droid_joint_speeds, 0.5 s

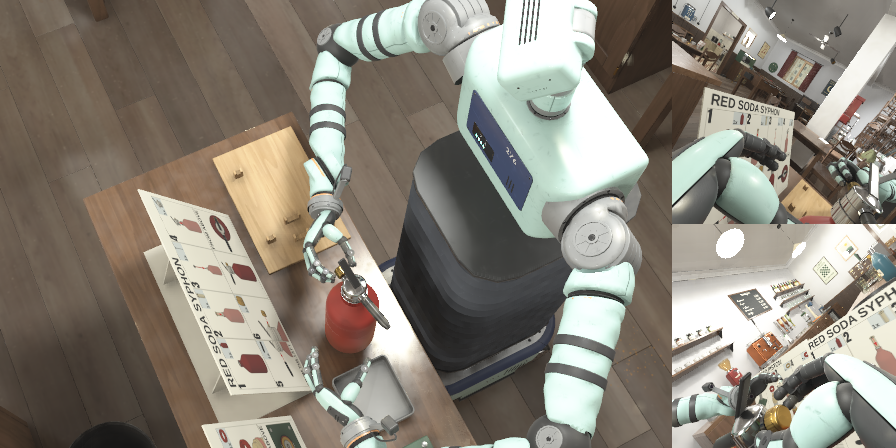R joints 28 42 -51 116 57 -1 73, 391 23 262, -17 99 1, 98 17 9, 32, tips 13 17 104, 18 62 105, 3 61 105. L joints 67 65 -89 79 -11 72 123, 462 167 258, -59 -79 -17, -80 60 0, 78, tips 12 6 104, 18 -85 105, 3 -84 106. Torso joints 294. Base. Camera 661 491 1677, -19 -35 -91, -90 44 2

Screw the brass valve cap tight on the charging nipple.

[0.48, 0.03, -0.61, -0.57, -1.09, 1.57, -0.49, 0.60, 0.000, 0.000, 0.000, 0.000, 0.000, 0.000, 0.000, 0.000, 0.000, 0.00, 0.00, 0.00, 0.00, 0.00, 0.00, 0.00, 0.03, 0.000, 0.000, 0.000, 0.000, 0.000, 0.000, 0.000, 0.000, 0.000, 0.000, 0.000, 0.000, 0.000]
